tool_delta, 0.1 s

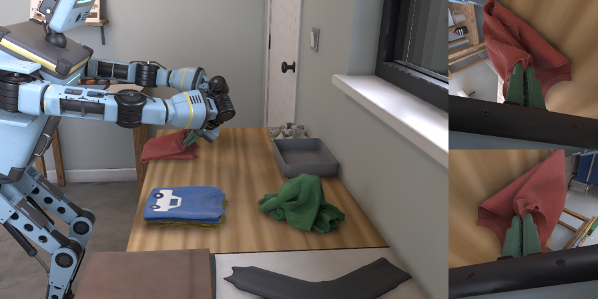R -134 540 1478, -62 71 34, -76 -64 -5, 3. L -142 532 1605, -58 70 -42, 76 65 3, 3. Base. Camera 602, 0 36 93, 100 0 0

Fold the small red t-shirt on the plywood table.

R501496502500500500497 L501504502501500500498
